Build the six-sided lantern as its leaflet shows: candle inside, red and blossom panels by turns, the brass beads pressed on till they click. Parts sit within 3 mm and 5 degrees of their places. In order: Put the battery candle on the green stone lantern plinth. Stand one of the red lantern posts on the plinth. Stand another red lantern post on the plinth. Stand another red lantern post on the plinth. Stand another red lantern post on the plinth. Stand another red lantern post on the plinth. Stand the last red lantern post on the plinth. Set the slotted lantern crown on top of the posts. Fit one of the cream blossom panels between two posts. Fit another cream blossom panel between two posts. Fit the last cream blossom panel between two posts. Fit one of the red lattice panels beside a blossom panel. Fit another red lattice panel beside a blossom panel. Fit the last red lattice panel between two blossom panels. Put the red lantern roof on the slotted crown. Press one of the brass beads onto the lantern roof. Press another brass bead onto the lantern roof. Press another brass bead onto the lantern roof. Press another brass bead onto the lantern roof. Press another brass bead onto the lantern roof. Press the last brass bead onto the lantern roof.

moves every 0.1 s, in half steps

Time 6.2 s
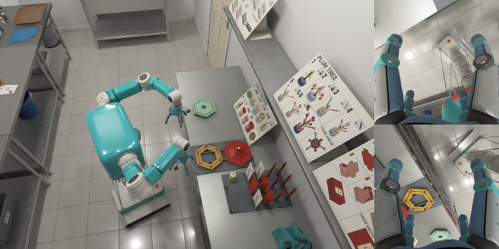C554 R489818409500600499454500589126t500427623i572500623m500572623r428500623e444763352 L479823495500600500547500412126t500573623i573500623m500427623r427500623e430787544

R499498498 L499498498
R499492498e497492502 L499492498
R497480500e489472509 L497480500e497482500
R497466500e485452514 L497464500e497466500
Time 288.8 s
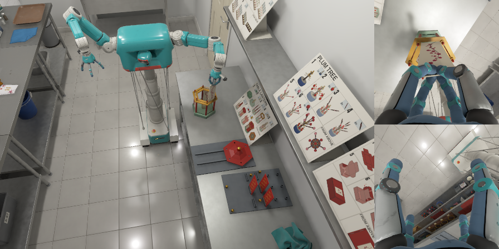C554 R328795587500600501599500516126t500427623i572500623m500572623r428500623e298732652 L546811564488599494489492401001t500508621i508500622m500493622r493500622e549778637

L498506501t502484489i469498473m505530474r527497477
L500508500t502484489i469498473m505530474r527497477
L501508502t502484489i469498473m505530474r527497477
L500508503t502484489i469498473m505530474r527497477
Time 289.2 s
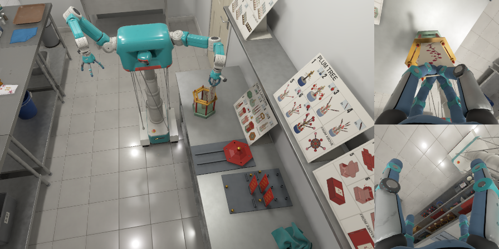C554 R328795587500600501599500516126t500427623i572500623m500572623r428500623e298732652 L546814564488599494489492401001t500508621i508500622m500493622r493500622e549779637

L500506503t502484489i469498473m505530474r527497477
Lt502484489i469498473m505530474r527497477
Lt502484489i469498473m505530474r527497477
Lt502484489i469498473m505530474r527497478
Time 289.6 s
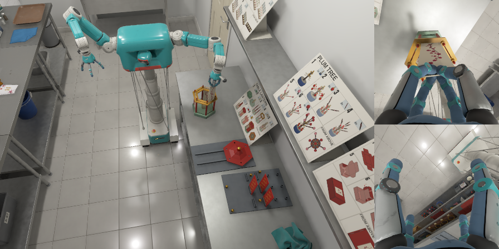C554 R328795587500600501599500515126t500427623i572500623m500572623r428500623e298732652 L546815564488599494489492401001t500508621i508500622m500493622r493500622e550780637

Lt502484489i469498473m505530474r527497478
L500508500t502484489i469498473m505530474r527497478
L501530502t502484489i469498473m505530474r527497478
L501548502t502484489i469498473m505530474r527497478
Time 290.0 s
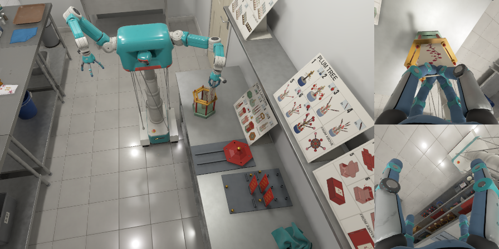C554 R328795587500600501599500515126t500427623i572500623m500572623r428500623e298732652 L546818564488599494489492401001t500508621i508500622m500493622r493500622e550781638

L501558502t502484489i469498473m505530474r527497478
L500562503t502484489i469498473m505530474r527497478
L498562501t502484489i469498473m505530474r527497478
L500560500t502484489i469498473m505530474r527497478
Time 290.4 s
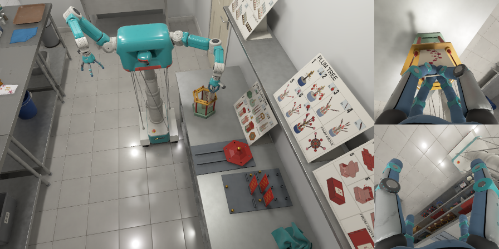C554 R328795587500600501599500516126t500427623i572500623m500572623r428500623e298732652 L546832564488599494489493401001t500508621i508500622m500493622r493500622e552787639

L500560500t502484489i469498473m505530474r527497478
L500556503t502484489i469498473m505530474r527497478
L498546501t502484490i469498473m505530474r527497478
L498528501t502484490i469498473m505530474r527497478
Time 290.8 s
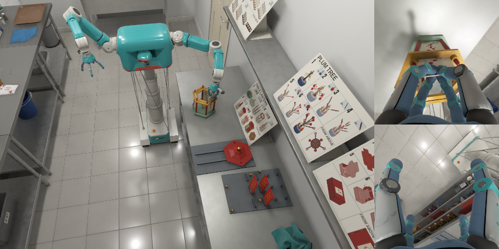C554 R328795587500600501599500515126t500427623i572500623m500572623r428500623e298732652 L546845564488599494488492401001t500508621i508500622m500493622r493500622e552792640

L501512502t502484489i469498473m505530474r527497478
Lt502484489i469498473m505530474r527497478
Lt502484489i469498473m505530474r527497478
L498496501t502484489i469498473m505530474r527497478
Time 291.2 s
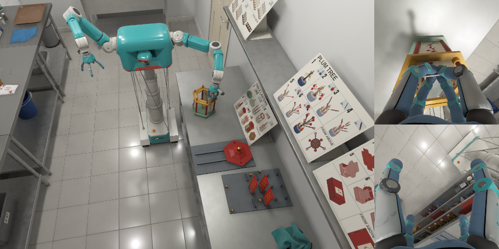C554 R328795587500600501599500515126t500427623i572500623m500572623r428500623e298732652 L547847564488599494488492401001t500508621i508500622m500493622r493500622e552793640

L498498501t502484489i469498473m505530474r527497478
L498502501t502484489i469498473m505530474r527497478
L500506503t502484489i469498473m505530474r527497478
L501506502t502484489i469498473m505530474r527497478
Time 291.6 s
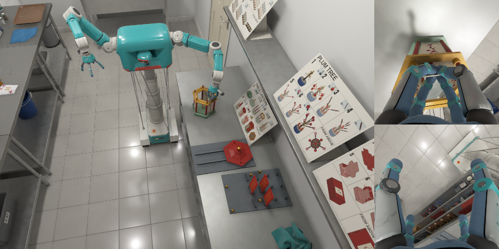C554 R328795587500600501599500515126t500427623i572500623m500572623r428500623e298732652 L546848564488599494488492401001t500508621i508500622m500493622r493500622e552793640

L501506502t502484489i469498473m505530474r527497478
L498506501t502484489i469498473m505530474r527497478
L498508501t502484489i469498473m505530474r527497478
L500506500t502484489i469498473m505530474r527497478
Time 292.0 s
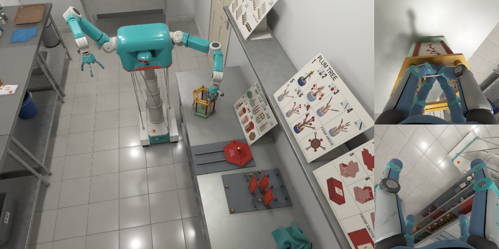C554 R328795587500600501599500515126t500427623i572500623m500572623r428500623e298732652 L546850564488599494488493401001t500508621i508500622m500493622r493500622e552794640

L501506502t502484489i469498473m505530474r527497478
L500506503t502484489i469498473m505530474r527497478
L498506501t502484489i469498473m505530474r527497478
L500506500t502484489i469498473m505530474r527497478
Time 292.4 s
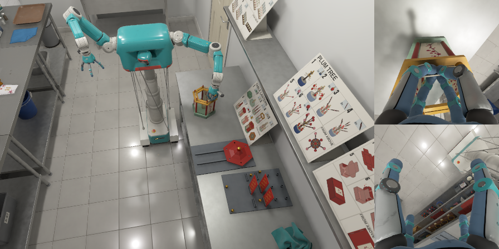C554 R328795587500600501599500515126t500427623i572500623m500572623r428500623e298732652 L546852564488599494488492401001t500508621i508500622m500493622r493500622e552795640

L500504500t502484489i469498473m505530474r527497478
Lt502484489i469498473m505530474r527497478
L500498503t502484489i469498473m505530474r527497478
Lt502484489i469498473m505530474r527497479
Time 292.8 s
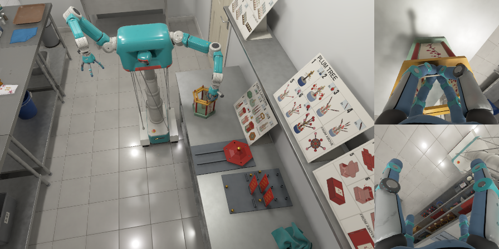C554 R328795587500600501599500515126t500427623i572500623m500572623r428500623e298732652 L546853564488599494488492401001t500508621i508500622m500493622r493500622e552795640

Lt502484489i469498473m505530474r527497479
Lt501491495i481498487m502519488r516498490
Lt500499499i498500499m500502499r502500499
Lt500501500i501500500m500499500r499500500
Lt500503500i503500500m500497500r498500500
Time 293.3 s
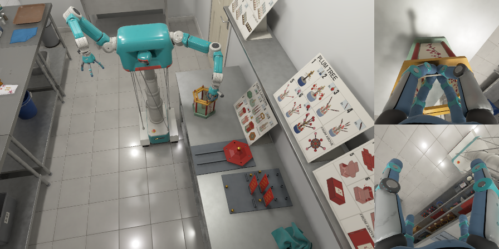C554 R328795587500600501599500515126t500427623i572500623m500572623r428500623e298732652 L546853564488599494488492401004t500509622i509500623m500491623r491500623e552795640

Lt500503499i503500499m500497499r497500499
Lt500508500i508500500m500492500r491500500
Lt500510501i510500500m500489500r489500500
L500494500i509500501m500491501
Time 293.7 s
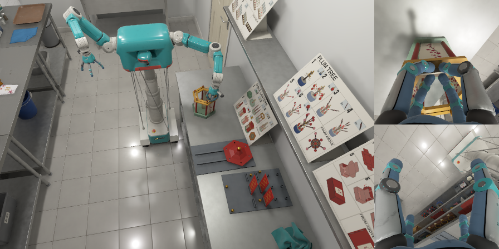C554 R328795587500600501599500515126t500427623i572500623m500572623r428500623e298732652 L546853564488599494488492401014t500514622i513500622m500487622r487500622e552795640

L500482500t500503501i505500501m500495501r495500501
L498456501
L504440505500496500500
L511440511500484500500
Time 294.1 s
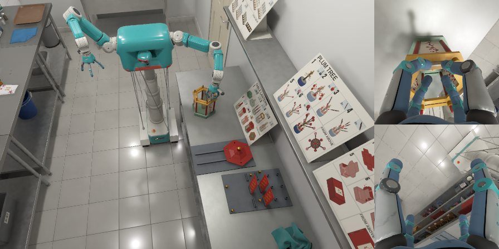C554 R328795587500600501599500516126t500427623i572500623m500572623r428500623e298732652 L547845565489599494490492401026t500519623i520500623m500480623r480500623e552792640

L521456517502474499500
L526476521502470499500
L527490522502468499500
L528496524502468499500
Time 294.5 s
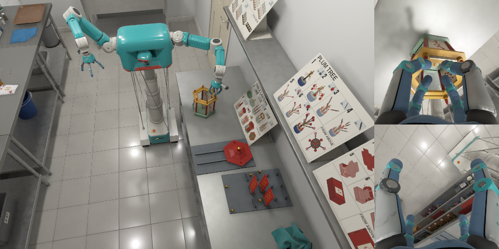C554 R328795587500600501599500516126t500427623i572500623m500572623r428500623e298732652 L552839569491599492512493401026t500519623i520500623m500480623r480500624e554788645

L531498524502466499500
L531498524500466497500
L531500524499468498500
L529500525500468500500
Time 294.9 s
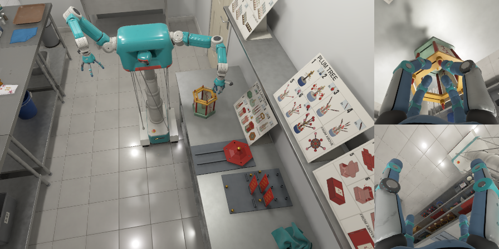C554 R328795587500600501599500515126t500427623i572500623m500572623r428500623e298732652 L559839574495599491536493407026t500519623i520500623m500480623r480500624e556787651

L529498525500466500500
L531498524499466498500
L531500524499468498500
L531500524499468498500
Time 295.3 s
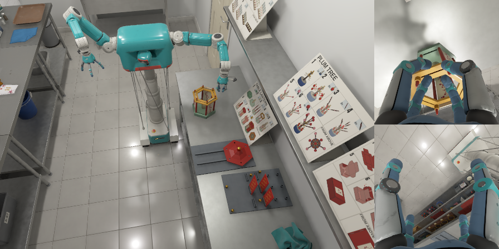C554 R328795587500600501599500515126t500427623i572500623m500572623r428500623e298732652 L565839578497599489556492418026t500519623i520500623m500480623r480500624e558785656

L528500524500468500500
L527498522500470500500
L525498519497474500500
L519498515497480500500
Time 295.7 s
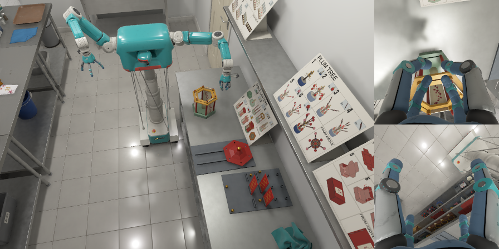C554 R328795587500600501599500515126t500427623i572500623m500572623r428500623e298732652 L572840583501599488575491435026t500519623i520500623m500480623r480500624e558784661

L511498511500488500500
L505498506500494500500
L501498502
hold
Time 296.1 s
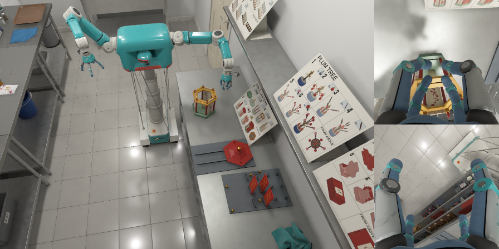C554 R328795587500600501599500515126t500427623i572500623m500572623r428500623e298732652 L573840585502599487579491440026t500519623i520500623m500480623r480500624e559783662

hold
B501500500
B505500500
B511500500
